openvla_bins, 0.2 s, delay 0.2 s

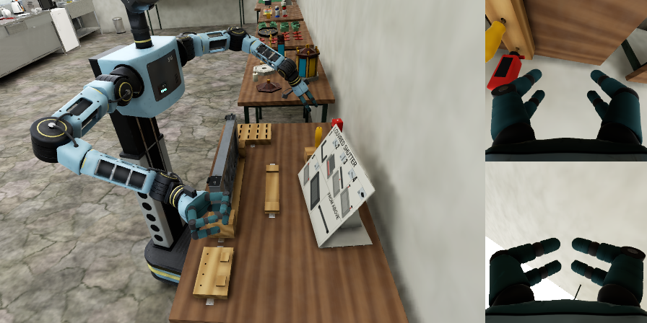R -39 141 670, 77 32 -55, 63 -50 60, 13, tips 19 -15 109, 19 15 109, -19 15 109, -19 -15 109. L 329 -288 1447, 59 61 54, -14 -58 80, 70, tips 18 43 131, 19 -43 131, -19 -43 131, -19 43 131. Base. Camera 892, -8 -81 -59

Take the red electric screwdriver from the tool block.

128 128 128 128 128 128 29 128 128 128 128 128 128 128 128 128 128 128 128 128 128 128 128 128 128 161 128 128 128 128 128 128 128 128 128 128 128 128 147 111 122
